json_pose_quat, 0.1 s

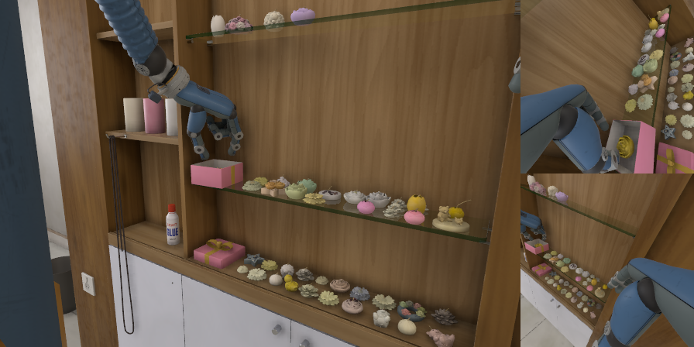R 648 -272 531, -7 25 -97, 97 26 0, 154, tips 26 -17 196, 37 167 198, 7 168 200, -22 168 194. L 893 464 347, 33 20 -92, -74 66 -12, 32, tips 26 -35 198, 27 -115 200, 10 -70 119, -18 -65 106. Camera 116 -226 509, 80 56 -22, 57 -82 0
{"right": {"position": [0.648, -0.272, 0.531], "rotation": [0.103, -0.604, -0.786, -0.081], "gripper": 0.154, "thumb": [0.026, -0.017, 0.196], "index": [0.037, 0.167, 0.198], "middle": [0.007, 0.168, 0.200], "ring": [-0.022, 0.168, 0.194]}, "left": {"position": [0.893, 0.464, 0.347], "rotation": [0.197, -0.412, 0.890, 0.021], "gripper": 0.032, "thumb": [0.026, -0.035, 0.198], "index": [0.027, -0.115, 0.200], "middle": [0.010, -0.070, 0.119], "ring": [-0.018, -0.065, 0.106]}}

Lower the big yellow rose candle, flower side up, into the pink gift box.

{"right": {"rotation": [0.104, -0.604, -0.786, -0.081], "index": [0.037, 0.167, 0.199]}, "left": {"position": [0.889, 0.468, 0.346], "rotation": [0.202, -0.456, 0.866, 0.036], "gripper": 0.060, "thumb": [0.026, -0.014, 0.198], "index": [0.026, -0.136, 0.200], "middle": [0.010, -0.070, 0.120], "ring": [-0.019, -0.065, 0.106]}}
